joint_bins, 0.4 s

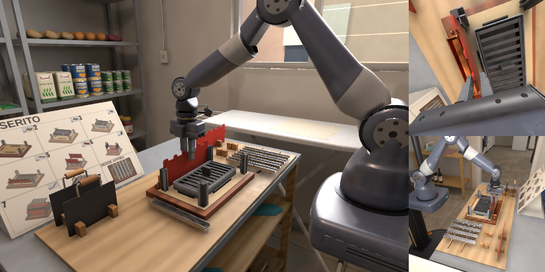R joints -8 48 75 1 57 -82, 575 73 106, 0 1 -100, -100 0 0, 18. Torso joints 535. Base. Camera 82 659 427, 56 -77 -31, -81 -58 -1

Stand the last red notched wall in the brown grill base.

128 123 127 128 134 128 41 128 128 128 128
